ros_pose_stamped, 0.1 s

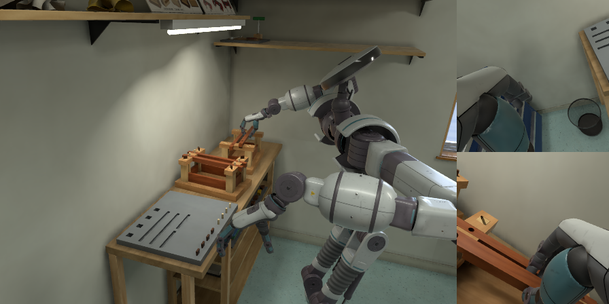R 384 -783 199, 19 -6 -98, 93 -29 20, 16, tips 21 39 153, 30 76 154, 6 76 154. L 479 496 266, 0 0 -100, -100 0 0, 119, tips 22 14 152, 30 -130 154, 6 -130 154. Base. Camera 563 1358 920, -2 -93 -37, -100 2 2
right_pose: {position: {x: 0.3837, y: -0.7827, z: 0.1992}, orientation: {x: 0.802, y: 0.588, z: 0.061, w: 0.081}}
right_gripper: {position: 0.0163}
right_thumb: {thumb_x: 0.0209, thumb_y: 0.0392, thumb_z: 0.1526}
right_index: {index_x: 0.0300, index_y: 0.0756, index_z: 0.1542}
right_middle: {middle_x: 0.0064, middle_y: 0.0764, middle_z: 0.1544}
left_pose: {position: {x: 0.4786, y: 0.4961, z: 0.2658}, orientation: {x: 0.707, y: -0.707, z: 0.000, w: 0.000}}
left_gripper: {position: 0.1190}
left_thumb: {thumb_x: 0.0215, thumb_y: 0.0136, thumb_z: 0.1519}
left_index: {index_x: 0.0299, index_y: -0.1296, index_z: 0.1536}
left_middle: {middle_x: 0.0058, middle_y: -0.1302, middle_z: 0.1545}
base: {forward: 0.0000, left: 0.0000, turn_left: 0.000}

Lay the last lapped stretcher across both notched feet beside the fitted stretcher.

right_pose: {position: {x: 0.3833, y: -0.7822, z: 0.1958}, orientation: {x: 0.804, y: 0.586, z: 0.061, w: 0.082}}
right_gripper: {position: 0.0012}
right_thumb: {thumb_x: 0.0229, thumb_y: 0.0608, thumb_z: 0.1455}
right_index: {index_x: 0.0295, index_y: 0.0617, index_z: 0.1492}
right_middle: {middle_x: 0.0060, middle_y: 0.0687, middle_z: 0.1512}
left_pose: {position: {x: 0.4786, y: 0.4964, z: 0.2656}, orientation: {x: 0.707, y: -0.707, z: -0.001, w: 0.000}}
